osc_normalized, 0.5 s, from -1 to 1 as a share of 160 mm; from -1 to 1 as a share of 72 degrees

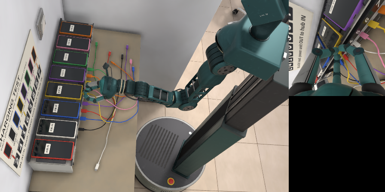R 520 232 143, 75 34 -57, -55 -17 -82, 3, tips 0 -2 147, 12 7 151, -12 7 152. Base. Camera 205 733 1228, 7 -49 -87, -89 -41 17

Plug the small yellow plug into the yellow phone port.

[0.006, 0.006, -0.001, -0.014, 0.018, 0.000, 1.00, 0.000, 0.000, 0.000, 0.000, 0.000, 0.000, 0.000, 0.000, 0.000, 0.000, 0.000, 0.000]
